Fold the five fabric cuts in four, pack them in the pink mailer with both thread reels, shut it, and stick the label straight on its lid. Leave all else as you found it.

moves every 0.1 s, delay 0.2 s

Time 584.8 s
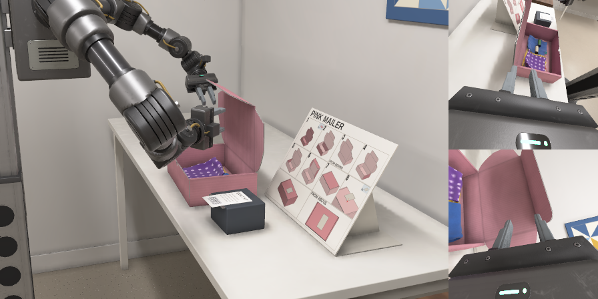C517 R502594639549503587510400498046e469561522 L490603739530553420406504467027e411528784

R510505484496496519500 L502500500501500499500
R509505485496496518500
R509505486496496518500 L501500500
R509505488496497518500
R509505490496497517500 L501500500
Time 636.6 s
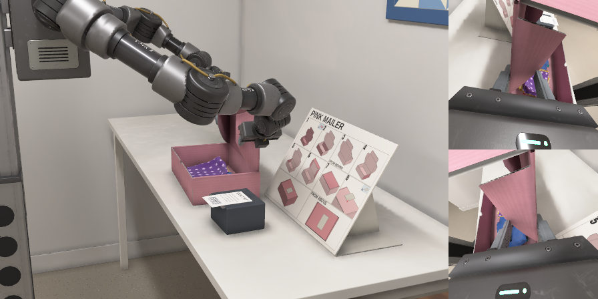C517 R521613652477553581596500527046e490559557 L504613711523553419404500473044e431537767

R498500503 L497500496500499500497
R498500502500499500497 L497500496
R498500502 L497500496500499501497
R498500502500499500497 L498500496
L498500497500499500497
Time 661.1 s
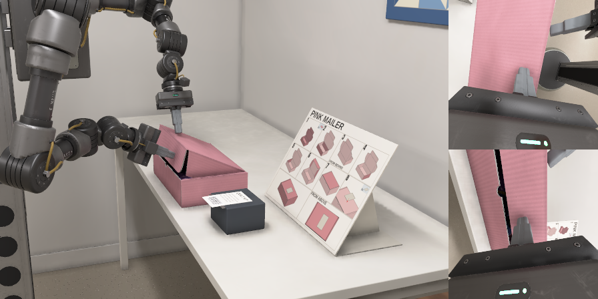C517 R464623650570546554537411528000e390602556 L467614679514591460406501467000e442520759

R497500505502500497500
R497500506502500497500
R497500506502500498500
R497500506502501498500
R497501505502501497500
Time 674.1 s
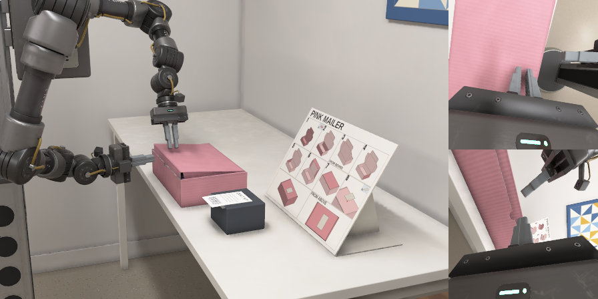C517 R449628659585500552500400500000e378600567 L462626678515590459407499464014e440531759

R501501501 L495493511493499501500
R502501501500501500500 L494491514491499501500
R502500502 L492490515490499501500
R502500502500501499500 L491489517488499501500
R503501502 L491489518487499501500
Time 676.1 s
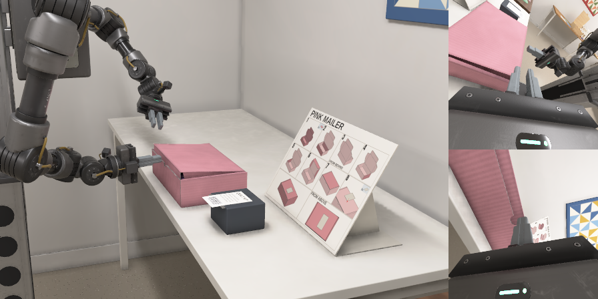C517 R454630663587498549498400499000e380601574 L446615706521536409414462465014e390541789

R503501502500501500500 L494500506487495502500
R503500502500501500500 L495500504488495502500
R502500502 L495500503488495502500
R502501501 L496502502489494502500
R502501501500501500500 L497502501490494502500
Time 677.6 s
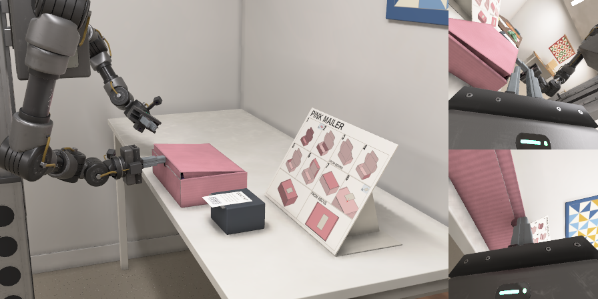C517 R457631664588496546496400499000e381602578 L442617710537500407424443469014e377557784

R500500500
hold
R501500501
R502500501
R503500501501500501500
R503501501
R503500501
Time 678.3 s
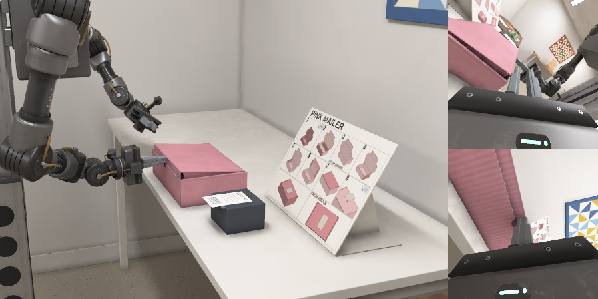C517 R457631665589497546497400498000e382602578 L442617710537500407424443469014e377557784

hold
R502498501
R502496501
R502494501
R502494500
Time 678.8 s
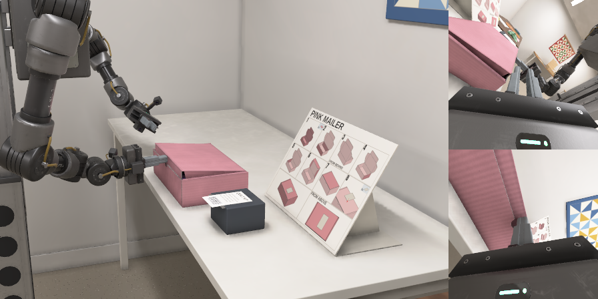C517 R458630665589497546497400498000e382602579 L442617710537501407424443469014e377557784

R502494500
R502494500
R502494501
R502495501
R502494501
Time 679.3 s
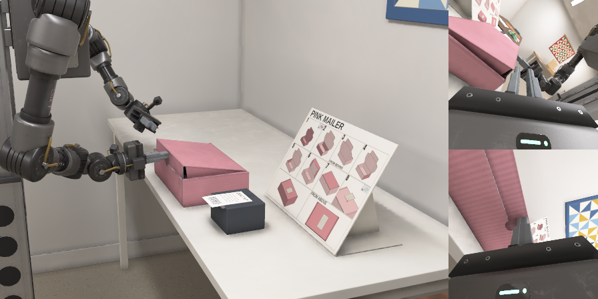C517 R459627666589497546497400498000e382602578 L442617710537501407424443469014e377557784

R502494500
R502494500
R502494500
R502494501
R502494501
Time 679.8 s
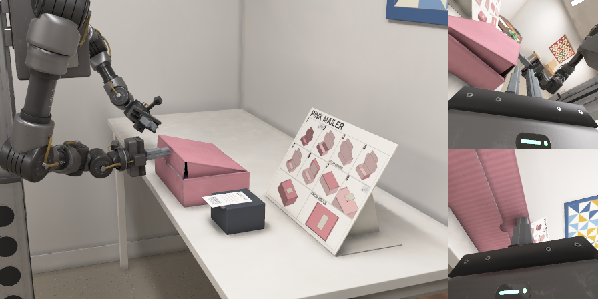C517 R460624666589497546497400498000e383602577 L442617710537501407424443469014e377557784

R502494501
R502494500
R502494500
R502495501
R502494501
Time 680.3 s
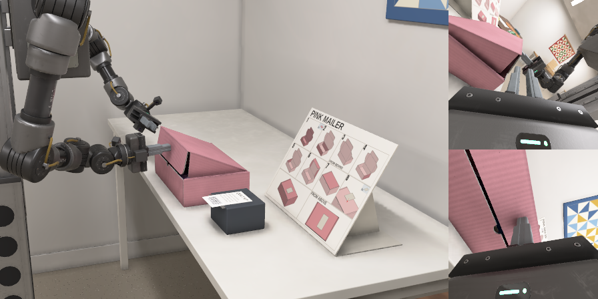C517 R461621666589497546497400498000e383602577 L442617710537500407424443469014e377557784

R503494501
R502494501
R502494501
R502494501
R502495500
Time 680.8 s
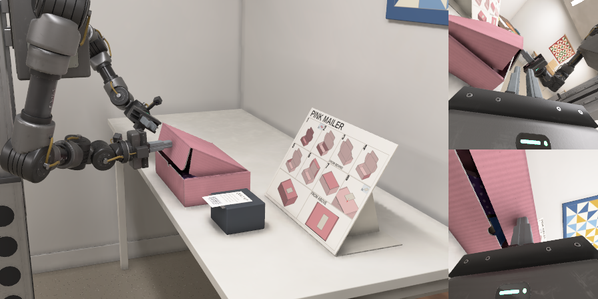C517 R462618667589497546497400498000e383602576 L442617710537501407424443469014e377557784

R502496500
R502496500
hold
R501497500
R501498500
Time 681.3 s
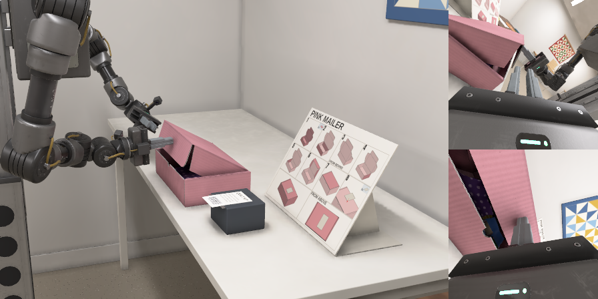C517 R463616667588497546497400498000e384603576 L442617710537500407424443469014e377557784

hold
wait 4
R498499500
R495498499
R490498497
R486498495
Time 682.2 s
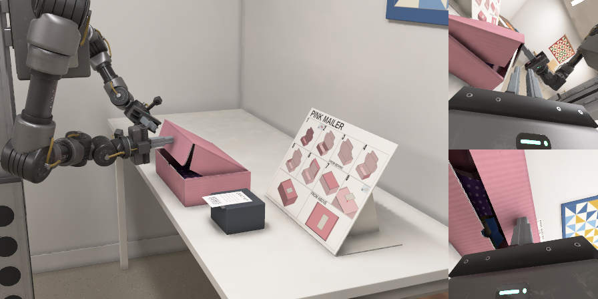C517 R462615667589497546497400498000e383602576 L442617710537501407424443469014e377557784

R484499494
R484499494
R484501493
R484503492499500501500
R485507492
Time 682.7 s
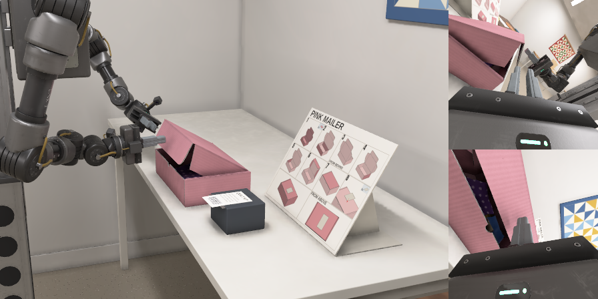C517 R455615664589497546498400498000e378600573 L442617710537500407424443469014e377557784

R486510492499499502500
R488513491498499503500
R490513491498499503500
R493511494498499502500
R495507496499499502500
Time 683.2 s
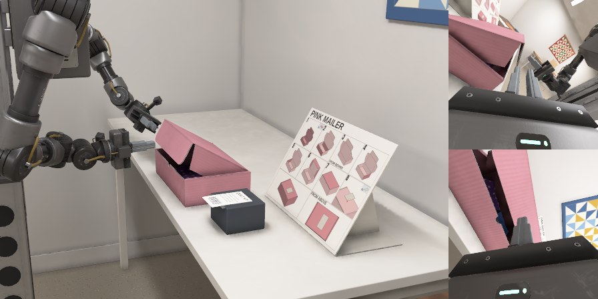C517 R448620660588502547501400501000e374598568 L442617710537500407424443469014e377557784

hold
R499501499
hold
hold
hold
hold
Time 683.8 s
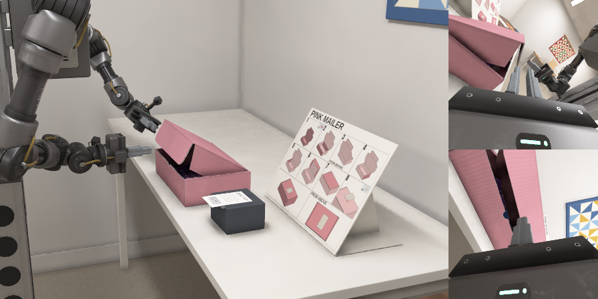C517 R447622659588503548503400502000e373598567 L442617710537501407424443469014e377557784

L501501499500500499500
L502502498
L503503497500500498500
L504503496501500498500
L504503496501500498500
L504503496501500498500
L504503496
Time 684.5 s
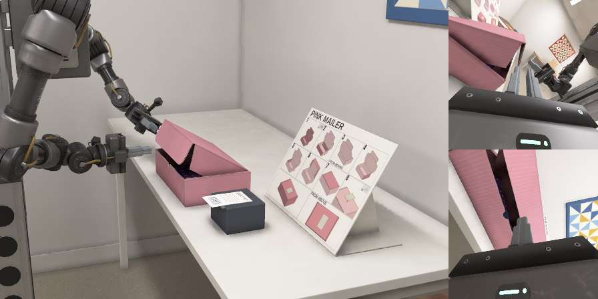C517 R447622659588503548503400502000e373598567 L443618709537500407422445469014e379559783

L504502495500500498500
L504502496
L504502495501500499500
L504501495501500499500
L503500494
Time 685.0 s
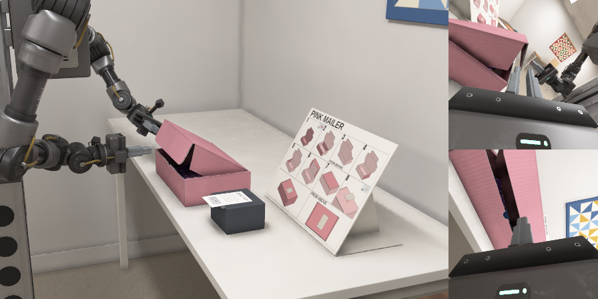C517 R447622659588503548503400502000e373598567 L445619707537500407421448469014e381561782

L503500495
L503500495
L503500494
L502500494
L502500494
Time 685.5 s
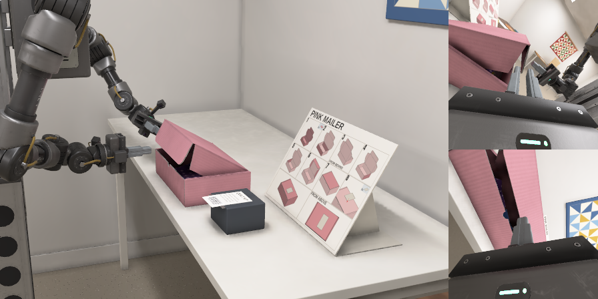C517 R447622659588503548503400502000e373598567 L447619704537500407420448469014e382562781

L502500494
L502500494
L502500494
L502500494
L502500494
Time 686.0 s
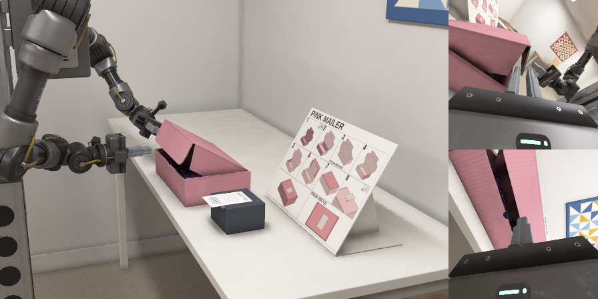C517 R447622659588503548503400502000e373598567 L448619701537500407420448469014e383563780

L502500494
L502500494
L502500494
L503499494
L503499494
